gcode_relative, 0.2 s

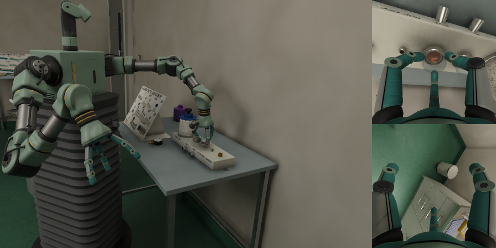R 505 -351 189, 53 0 -85, 70 -57 44, 142, tips 0 -82 147, 71 41 147, -71 41 147. L 609 281 86, 4 19 -98, -100 -6 -5, 48, tips 0 33 146, 27 -15 144, -29 -15 148. Base. Camera 951 -920 547, -34 89 -29, 93 37 5

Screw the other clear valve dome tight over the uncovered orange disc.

T2 G91 G1 X0.3 Y0.7 Z0.3 A-1.4 B-4.0 C20.5 S54.5
T2 M100 (thumb) 0.0 1.9 0.1
T2 M100 (index) 1.7 -1.3 0.1
T2 M100 (middle) -1.9 -1.5 0.1
